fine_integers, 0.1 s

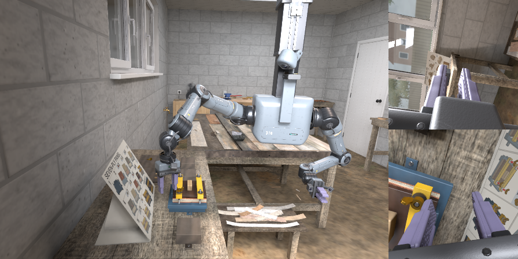R 547 -556 120, 0 0 -100, 63 -78 0, 52. L 328 172 20, 100 -1 -1, -1 -1 -100, 20. Base. Camera 1419 -340 597, -96 -12 -24, -13 99 3
54691,-55550,11954,29587,10495,-16,5205,32769,17197,1970,-12194,12179,-12129,2003,0,0,0

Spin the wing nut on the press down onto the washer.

51842,-55334,11897,29560,10533,-40,5205,32660,17150,1937,-12204,12180,-12125,2003,-14,0,-3
